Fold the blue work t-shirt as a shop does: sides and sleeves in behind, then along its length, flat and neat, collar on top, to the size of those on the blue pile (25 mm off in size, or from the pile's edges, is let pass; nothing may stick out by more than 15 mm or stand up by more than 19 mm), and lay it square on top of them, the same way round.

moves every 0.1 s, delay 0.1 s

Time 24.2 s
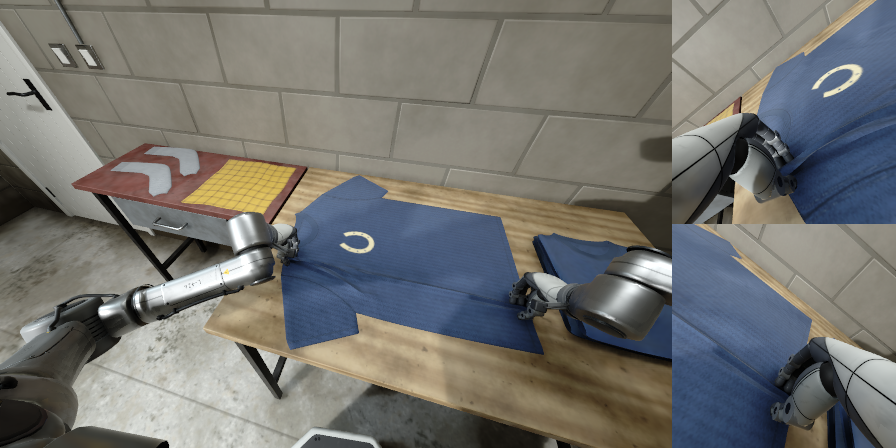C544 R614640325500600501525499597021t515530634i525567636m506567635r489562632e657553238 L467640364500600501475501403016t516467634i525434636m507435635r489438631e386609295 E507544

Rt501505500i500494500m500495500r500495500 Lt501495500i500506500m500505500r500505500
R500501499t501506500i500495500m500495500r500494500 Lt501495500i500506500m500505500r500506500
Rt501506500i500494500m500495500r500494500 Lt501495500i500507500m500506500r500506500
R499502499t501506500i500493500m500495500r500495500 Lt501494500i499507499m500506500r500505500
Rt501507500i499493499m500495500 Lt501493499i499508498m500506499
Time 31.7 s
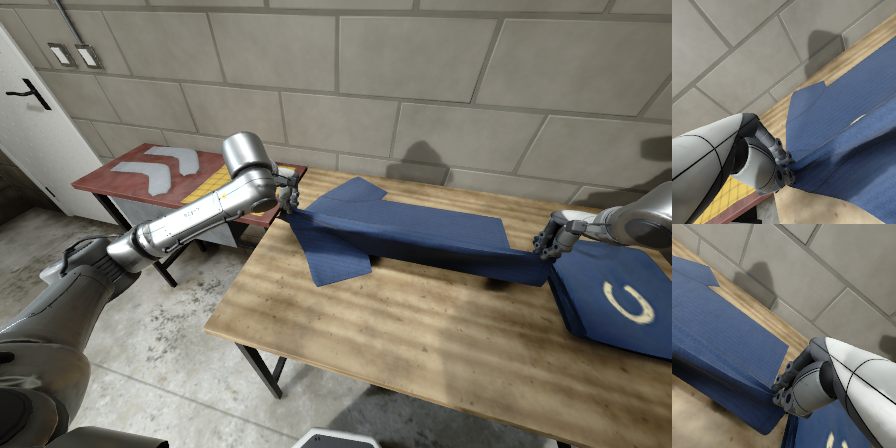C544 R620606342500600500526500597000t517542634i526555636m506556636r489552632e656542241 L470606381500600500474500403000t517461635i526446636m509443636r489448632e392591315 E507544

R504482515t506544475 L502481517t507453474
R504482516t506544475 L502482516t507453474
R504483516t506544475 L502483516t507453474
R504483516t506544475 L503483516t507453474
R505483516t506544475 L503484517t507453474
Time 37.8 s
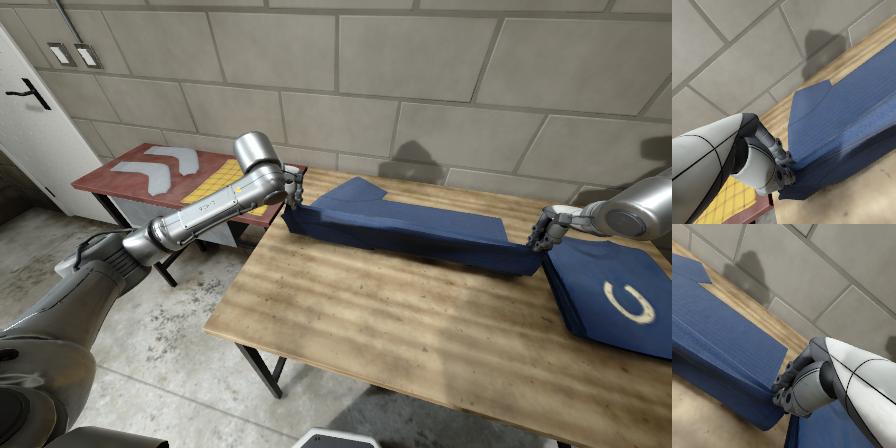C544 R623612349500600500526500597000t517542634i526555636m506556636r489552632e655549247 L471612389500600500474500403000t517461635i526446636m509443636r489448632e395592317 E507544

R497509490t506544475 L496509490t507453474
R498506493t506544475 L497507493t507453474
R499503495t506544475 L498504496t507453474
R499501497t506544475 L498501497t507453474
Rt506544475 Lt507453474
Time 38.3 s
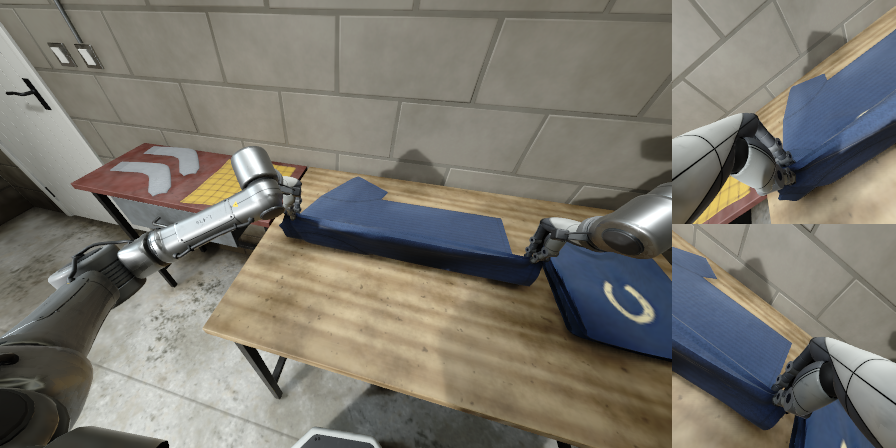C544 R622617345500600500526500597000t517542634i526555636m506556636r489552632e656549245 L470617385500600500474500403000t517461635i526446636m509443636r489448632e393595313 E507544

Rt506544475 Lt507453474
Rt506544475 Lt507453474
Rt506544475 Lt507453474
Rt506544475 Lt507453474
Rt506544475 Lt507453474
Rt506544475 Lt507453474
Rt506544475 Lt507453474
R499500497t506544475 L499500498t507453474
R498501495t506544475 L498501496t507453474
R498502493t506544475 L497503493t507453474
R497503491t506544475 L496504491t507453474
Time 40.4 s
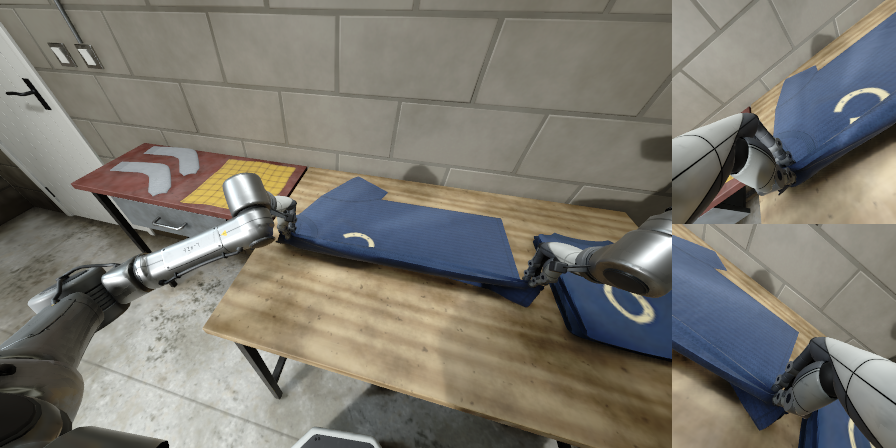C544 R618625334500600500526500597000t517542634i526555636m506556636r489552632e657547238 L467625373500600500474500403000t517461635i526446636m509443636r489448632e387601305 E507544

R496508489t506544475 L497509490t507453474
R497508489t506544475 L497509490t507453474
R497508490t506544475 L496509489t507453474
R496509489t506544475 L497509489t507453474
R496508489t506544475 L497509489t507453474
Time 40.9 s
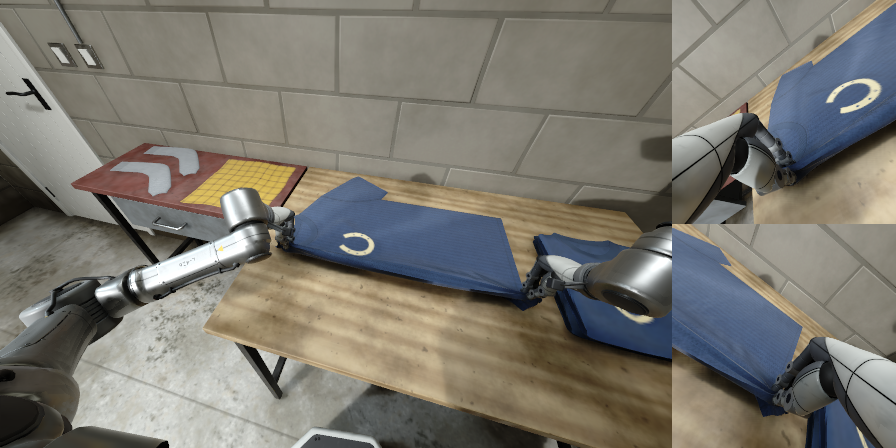C544 R617630329500600500526500597000t517542634i526555636m506556636r489552632e657547236 L466630368500600500474500403000t517461635i526446636m509443636r489448632e385604300 E507544

R497508489t506544475 L497508489t507453474
R496508489501500500500t506544475 L497508489501500499500t507453474
R496508489502500499500t506544475 L497508488502500499500t507453474e494504489
R496507489503500499500t506544475 L497508488503500499500t507453474
R495507488503500499500t506544475 L497508488504500499500t507453474
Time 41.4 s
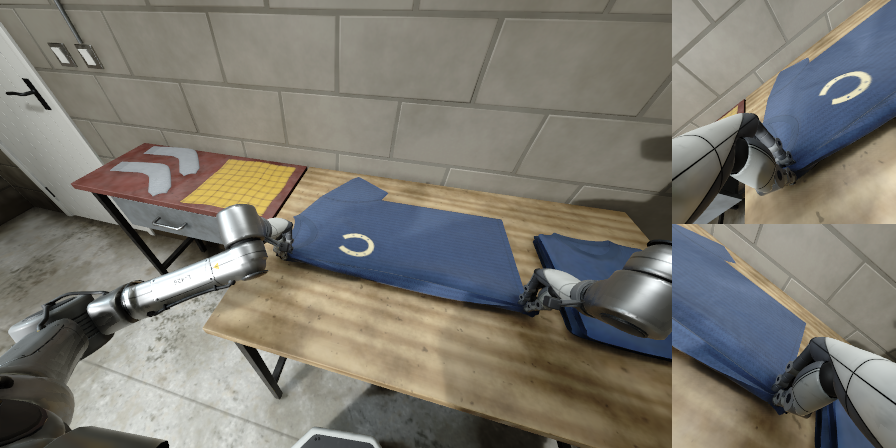C544 R615635323500600502526498597000t517542634i526555636m506556636r489552632e657548234 L465635362501600501474502403000t517461635i526446636m509443636r489448632e383607294 E507544

R495507489503500499500t506544475 L497507489504500499500t507453474
R496506491503500499500t506544475 L498506490503500499500t507453474
R497504493503500499500t506544475 L498505493502500500500t507453474
R497502495t506544475 L499503495502500500500t507453474
Rt506544475 Lt507453474
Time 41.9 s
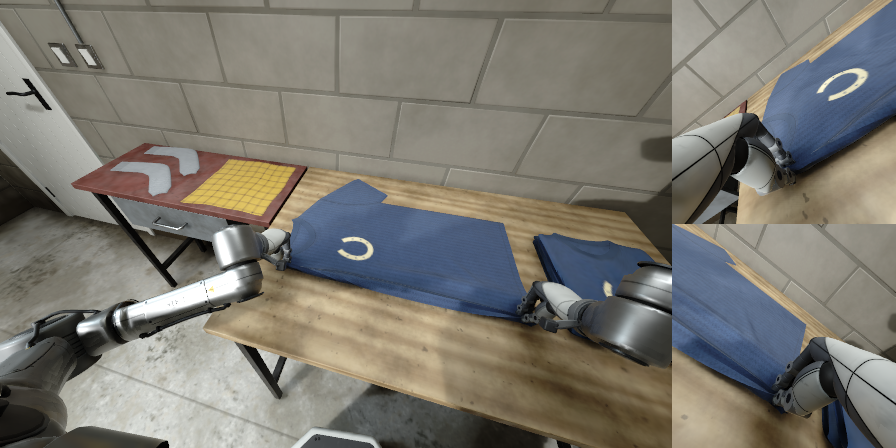C544 R614638319502600507526492596000t517542634i526555636m506556636r489552632e657549232 L464638358502600507475508404000t517461635i526446636m509443636r489448632e381610288 E507544

R499501498t506544475 Lt507453474
Rt506544475 Lt507453474
Rt506544475 Lt507453474
Rt506544475 Lt507453474
Rt506544475 Lt507453474
Rt505540478i493476488m499488493r500501500 Lt506456477i493524488m497514493r500499500
Rt502521490i497492495m500500497r500509500 Lt502476489i498505497m497502496r500491500
R499499499t498494499i500512500m501514500r500518501 L499499498t499503498i500487500m498487499r500480500
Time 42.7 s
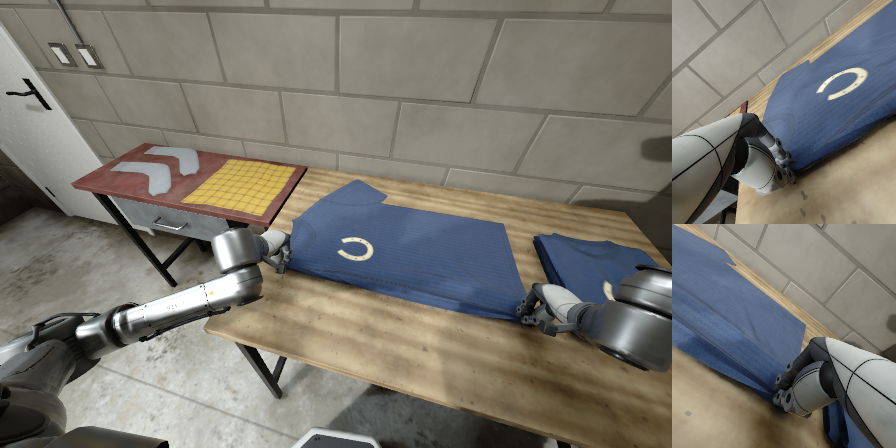C544 R613639318502600508526492596000t517542634i526555636m506556636r489552632e657549232 L464639358502600508475509404000t517461635i526446636m509443636r489448632e381611287 E507544

R499498498t497482500i500519500m501516500r500520500 Lt498515499i500480500m498483499r500477500
Rt496478501i499521499m501519501r500512499 L499498498t497519500i499478500m499482500r500485499
R499498497t497483500i499514499m500511500r500509499 L499498498i499487499m499490500r500492499
R499498497t499495500i499504499m500505500 L499498497t499505500i499496499m499497500
R499498496t500501500i500499500r500504500 L498498496t500500501
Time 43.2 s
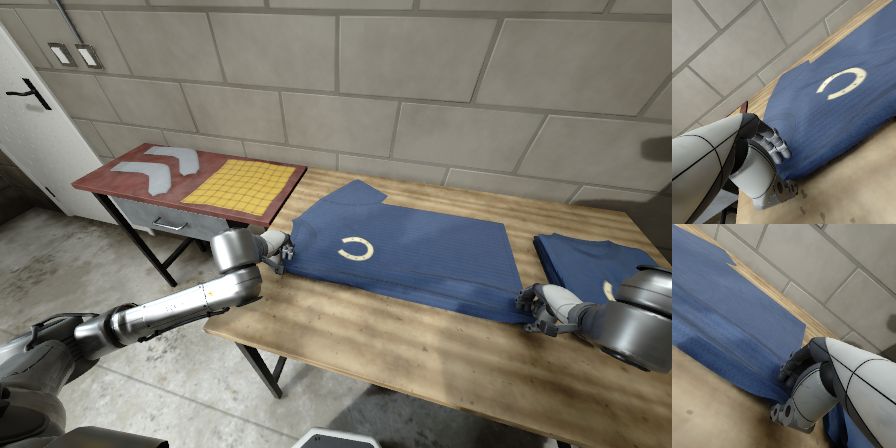C544 R613638318502600508526492596037t514524634i525578635m507577635r489573631e657549231 L464638357502600508474509404037t514475634i525422636m507422635r489424631e380610286 E507544

R498498496m500499500 L498498496i500501500
R498497496t500505500i500501500r500498500 L499498496t500499500
R498497496t500501500i500499500r500501500 L499498496
R498497496r500501500 L498498496
R498496495t500498500 L498497495
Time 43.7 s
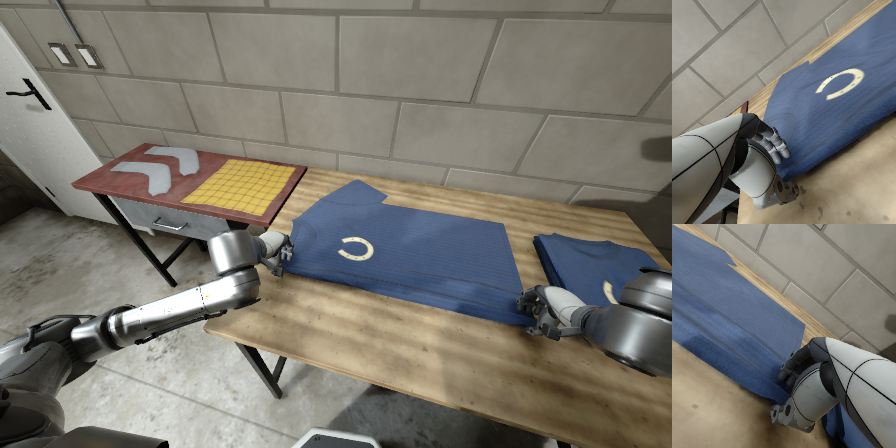C544 R613638316502600508526492596034t515527634i525578635m507577635r489576631e657547231 L464637355502600508475509404036t514475634i524423635m506423635r489422631e380610286 E507544

R499495495499500500500 L498495495499500500500
R499493495498500500500 L498493495498500500500
R498490495498500501500 L499490495497500500500
R498487496498500501500 L499487496
R498484497498500500500 L498484497498500501500
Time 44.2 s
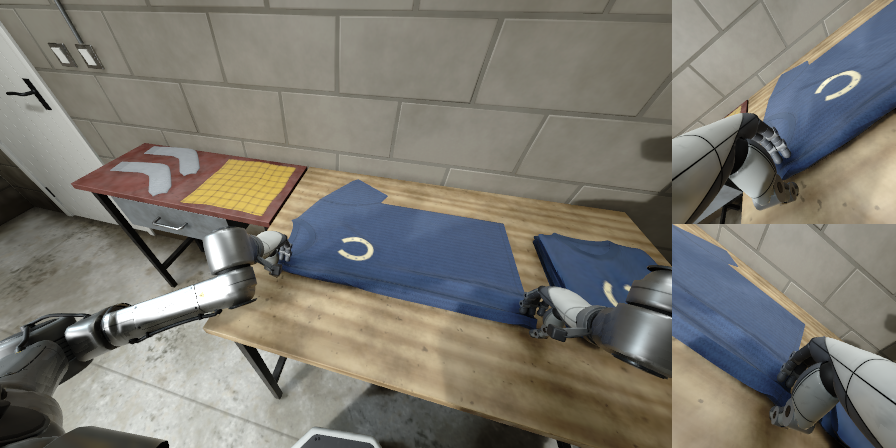C544 R612635314501600506526494596036t514525634i525576635m507577635r489577631e657544230 L463635353502600506475506403036t514475634i524423635m506423635r489422631e379609286 E507544

R499481498497500500500 L499482498497500501500
R500480500496500501500 L500480500496500501500
R500483502497500501500 L500483501497501501500
R499491501 L500491500498501501500
hold
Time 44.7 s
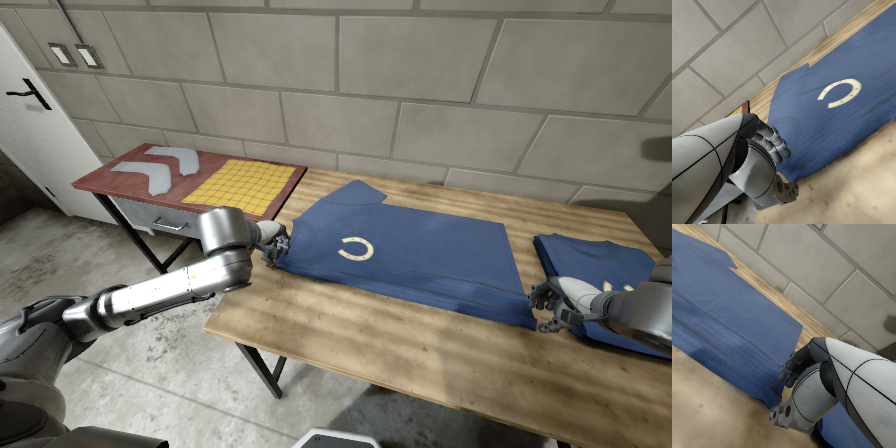C544 R612626314500600500526500597036t514525634i525576635m507577635r489577631e656537229 L463626352501600501474501403036t514475634i524423635m506423635r489422631e379604293 E507544

L499499499
hold
hold
R500499499
R500500499
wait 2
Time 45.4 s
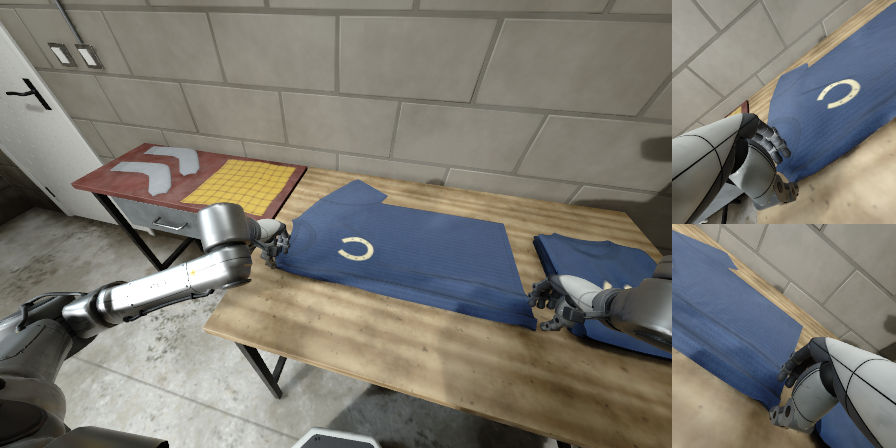C544 R612626314500600500526500597036t514525634i525576635m507577635r489577631e656536229 L463625352500600500474500404036t514475634i524423635m506423635r489422631e379603293 E507544

hold
R500498503t499497500i500504500m500504500r500503500 L501498504t499504500i500496500m500496500r500496500
R502496509t499493500i500507500m500507500r500507500 L503496510t499507500i500493500m500493500r500493500
R504495517 L505495517500499500500
R505494523 L506495523
R506494528500499500500 L507495528e512493519
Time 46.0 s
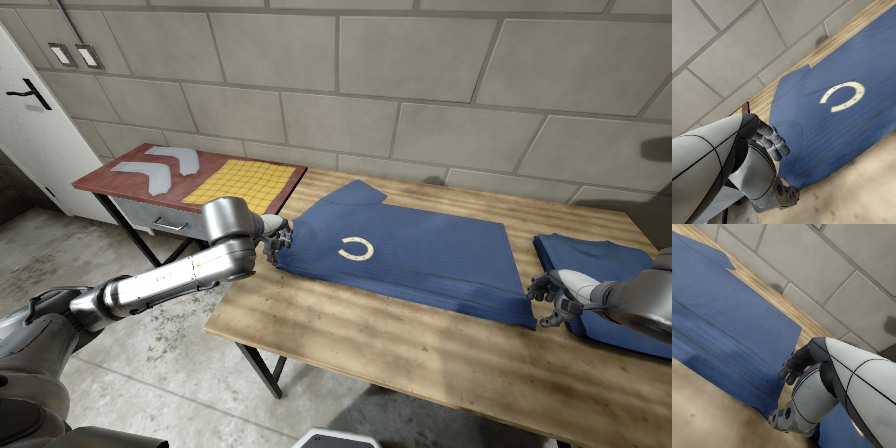C544 R613625318500600500526500597047t513519634i525582635m507583635r489583631e656538231 L464624357500600500474500403048t513481634i525417635m506417635r489416631e381603297 E507544

R506494531 L508495530
R507495531 L509496531501500500500
R507496532 L509497532
R507497532 L508497531
R507498532 L508498531
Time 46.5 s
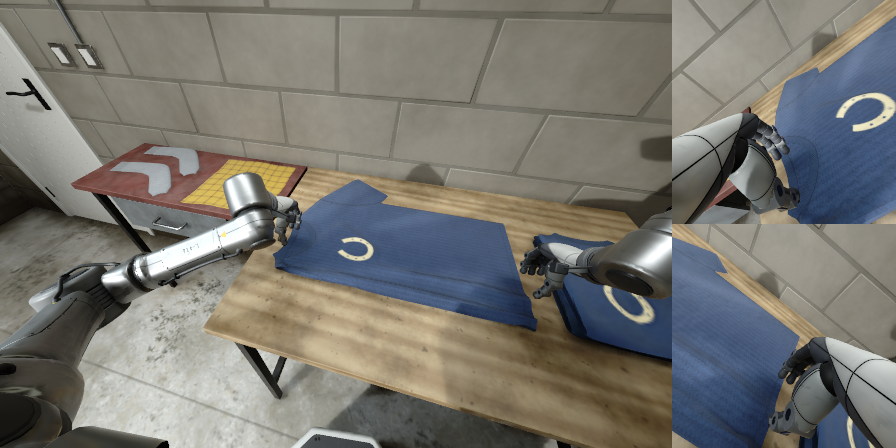C544 R617623334500600499525501597049t513518634i525583635m507584635r489584631e657547239 L469623373500600500475499403050t513482634i525416635m506416635r489416631e389600307 E507544

R507498531 L509499531
R507499531 L508500532
R508501533 L509501533
R508503534 L509503534
R508505535 L509505534
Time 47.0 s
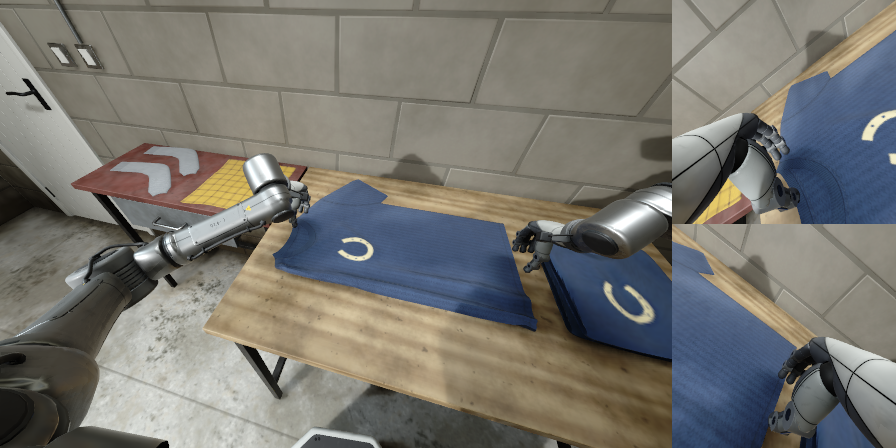C544 R621623352500600499525501597049t513518634i525583635m507584635r489584631e654557251 L474623391500600499475499403050t513482634i525416635m506416635r489416631e398597315 E507544

R508506535 L509507535
R507508533 L508509533
R507510530 L508511530e522495513
R506512526 L506512526
R505514522 L505514521
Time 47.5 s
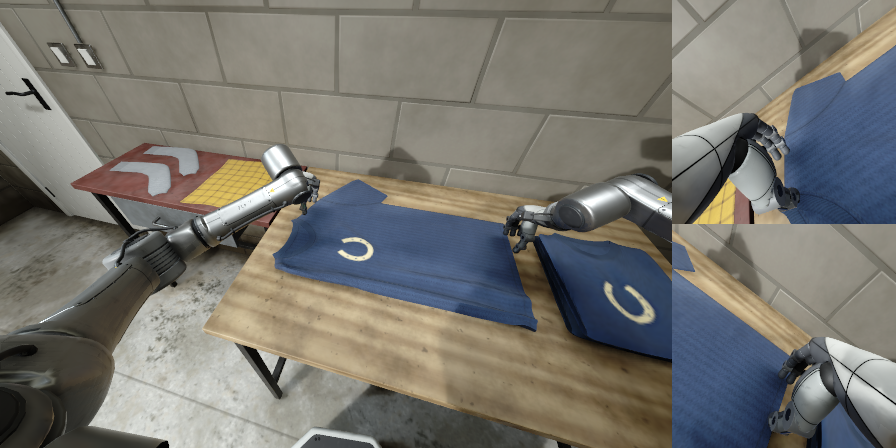C544 R626627370500600499525501597049t513518634i525583635m507584635r489584631e649565264 L479627409500600499474499403050t513482634i525416635m506416635r489416631e410595323 E507544

R504517516 L503518516
R502519511 L502521511
R501518506 L501518506
R501513503 L500513503
R500507500 L499507500
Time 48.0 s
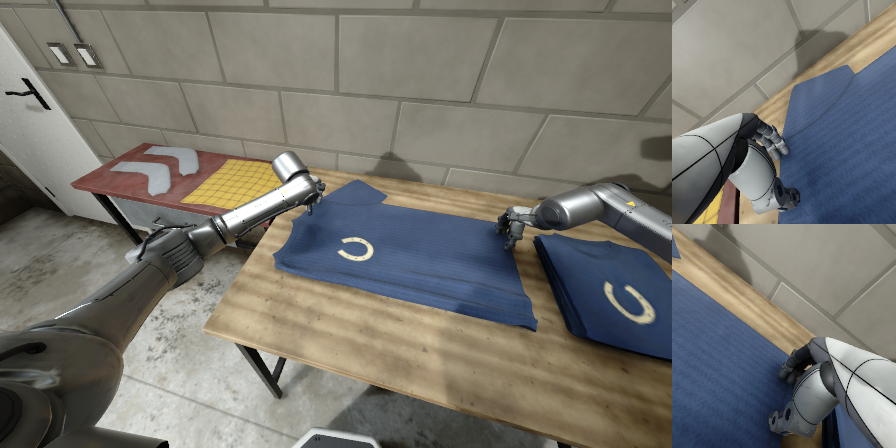C544 R628637378500600499525501597049t513518634i525583635m507584635r489584631e645572271 L481637417500600500474500403050t513482634i525416635m506416635r489416631e417596325 E507544

R499501499500500500500
hold
hold
hold
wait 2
R499497500
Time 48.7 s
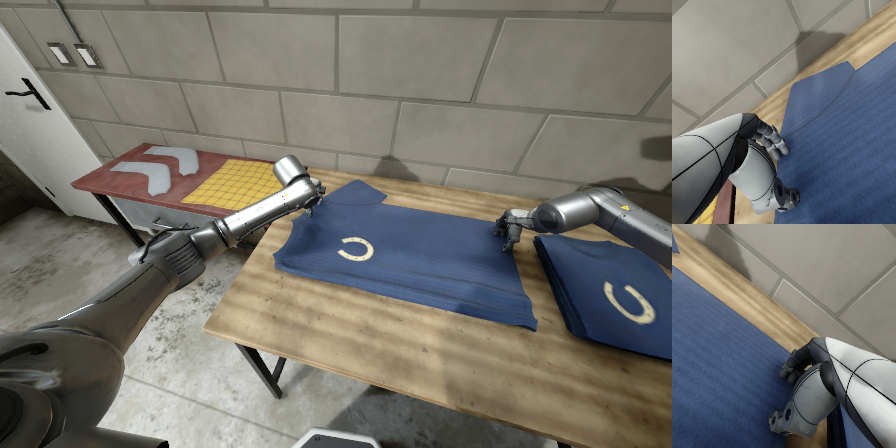C544 R628639379500600499525501597049t513518634i525583635m507584635r489584631e644573271 L481639417500600500475500403050t513482634i525416635m506416635r489416631e418597324 E507544

hold
hold
hold
L499500499
R498500499 L499501499
R498501499 L499502499
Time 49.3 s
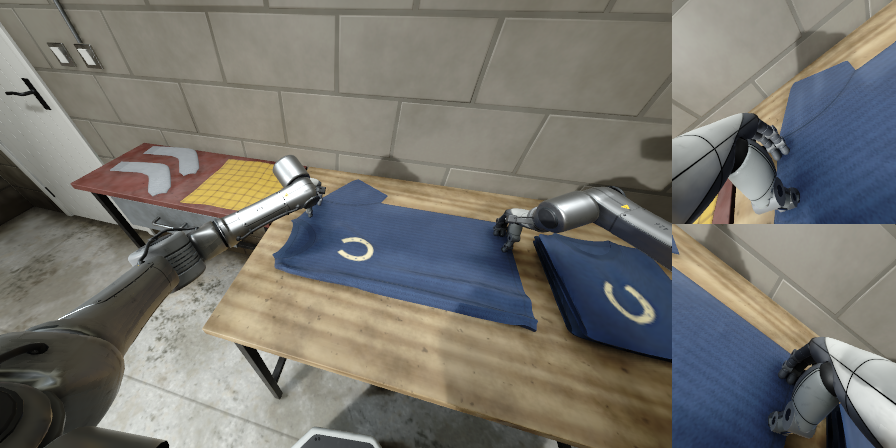C544 R628639379500600499525501597049t513518634i525583635m507584635r489584631e644573271 L481639417500600500475500403050t513482634i525416635m506416635r489416631e418597324 E507544

L499502499
R499500499 L499503499
R499500499 L499502499
R499501499 L499502499
R499502499
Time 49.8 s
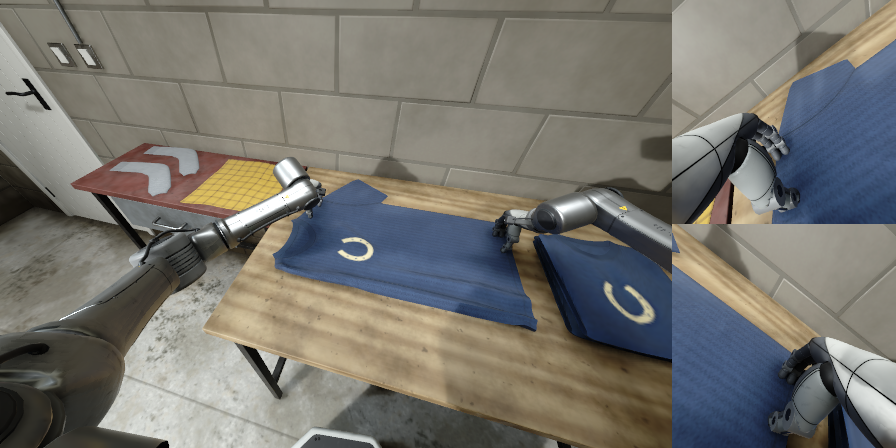C544 R628640379500600499525501597049t513518634i525583635m507584635r489584631e644573272 L481640418500600500475500403050t513482634i524416635m506416635r489416631e418598324 E507544

R499502499 Li501500501m500500501
hold
hold
Rt501504500i500497500m500497500r500497500 L499503498t501496500i500503500m500503500r500503500
R499501498t501506500i500496500m500496500r500495500 Lt501495500i500506500m500505500r500504500
R498502497i500496500m500496500 L498503497m500505500r500505500
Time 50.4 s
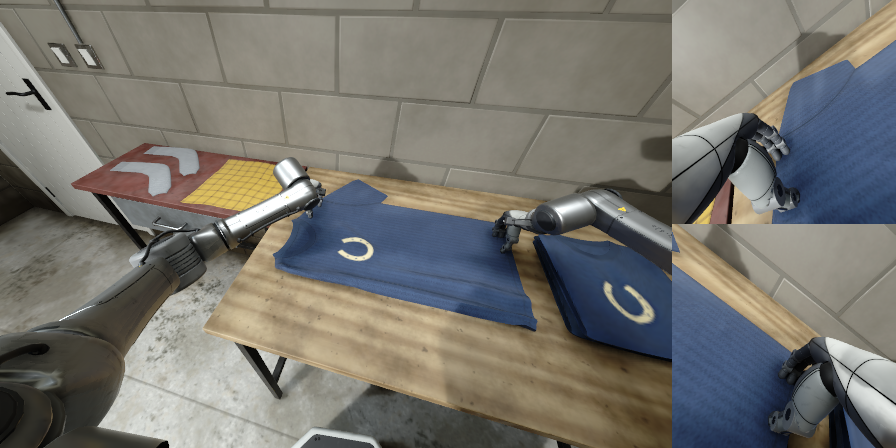C544 R628640379500600500525500597047t513519634i525582635m507583635r489583631e644573272 L482640418500600501475501403048t513481634i525417636m506418636r489417631e418598324 E507544

R498502496t501504500i500496500m500496500r500495500 L498503496t501496500i500506500m500505500r500504500
R498502496t501504500i500496500m500496500r500495500 L498503496t501496500i500506500m500505500r500504500
R498502496i500496500m500496500r500495500 L498503496t501496500i500506500m500505500r500504500
R499502496t501503500i500496500m500496500r500495500 L498503496i500507500m500506500r500504500
R499502496t501503500i500496500m500496500r500495500 L498503496t501496500i500507499m500506499r500504500
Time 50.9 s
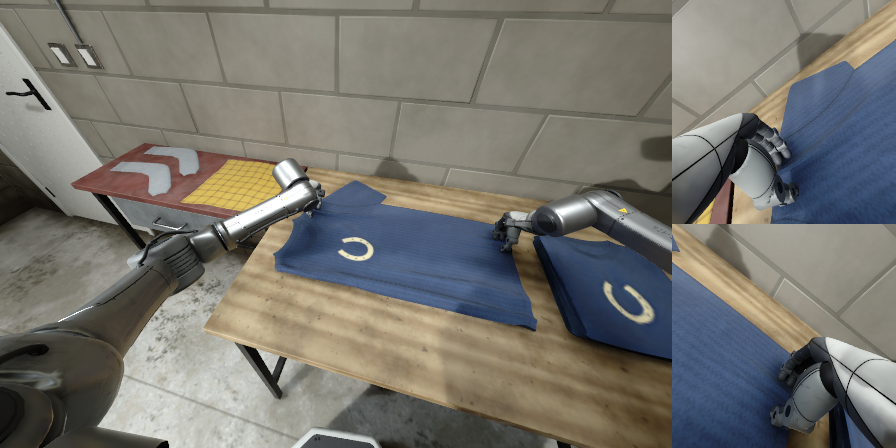C544 R627640378500600500525500597035t514525634i525577635m507577635r489575631e645573271 L481640417500600501475501403035t514476634i525424636m506425636r489424631e417598324 E507544

R498501496t500503500i500496500m500496500r500495500 L498503496i500507499m500506499r500504500
R498502496t500503500i500496500m500496500r500495500 L498503495t501496500i500506500m500505500r500504500
R498502496t500503500i500496500m500496500r500495500 Lt501496500i500505500m500504500r500504500
R499501496t500503500i500496500m500496500r500495500 L498503496i500505500m500504500r500504500
R499501496t500503500i500496500m500496500r500495500 L498503496t501496500i500506500m500505500r500504500
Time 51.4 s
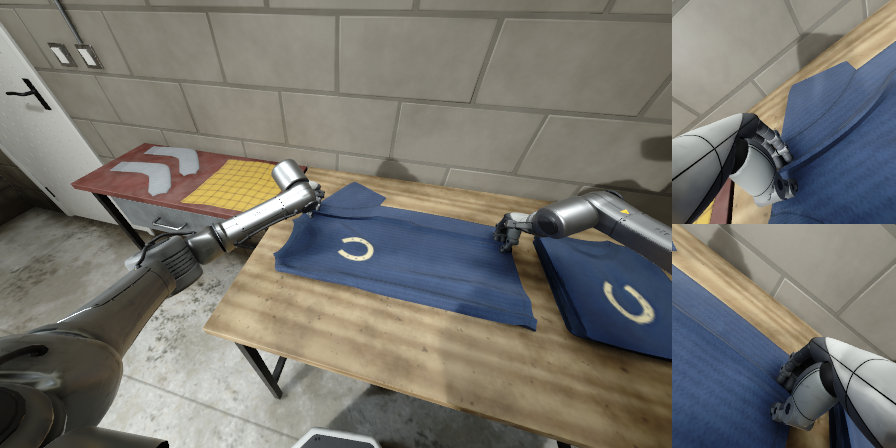C544 R627640377500600500525500597025t515530634i525572635m507571635r489567631e645573270 L481640415500600501475501403021t515470634i525433636m506434635r489430631e416599323 E507544

R498501496t500503500i500496500m500496500r500495500 L498503496t501496500i499505500r500504500
R498501496t500503500i500496500m500496500r500495500 L498503495t501496500i499506499m500505500r500504500
R498501496t500503500i500495500m500496500r500495500 L498503495t501496500i500506499m500505500r500504500
R498502496t500503500i500495500m500496500r500495500 L498503496t501496500i500505500m500505500r500504500
R498502496t500503500i500495500m500496500r500495500 L498503496i500504500m500505500r500504500
